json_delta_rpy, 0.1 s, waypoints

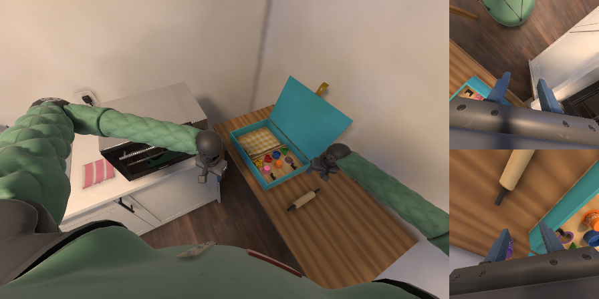R 628 -371 111, 11 0 -99, 6 100 1, 55. L 441 119 263, 0 0 -100, 30 95 0, 50. Base. Camera 134 11 871, 59 11 -80, 18 -98 0

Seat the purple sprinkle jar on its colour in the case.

{"right": {"position": {"x": 38.6, "y": -43.7, "z": 0.0}, "rotation": {"roll": 0.1, "pitch": -1.5, "yaw": 27.1}}, "left": {"position": {"x": 0.8, "y": 0.7, "z": -0.3}, "rotation": {"roll": -0.1, "pitch": 0.2, "yaw": -0.3}}, "base": {"forward": 0.4, "left": 0.2, "turn_left": 0.0}}
